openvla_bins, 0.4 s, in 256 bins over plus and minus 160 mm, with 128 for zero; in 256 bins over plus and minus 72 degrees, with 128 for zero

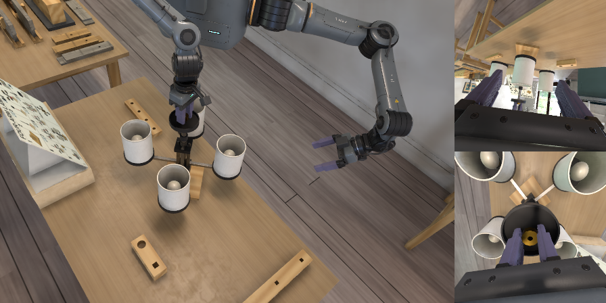R -140 -114 1050, -13 62 77, -55 61 -58, 27. L 313 16 1117, -85 27 45, -9 77 -63, 94. Base. Camera 1145, 12 -62 -77

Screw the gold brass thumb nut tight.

128 128 129 117 185 199 1 128 128 128 128 128 128 255 128 128 128
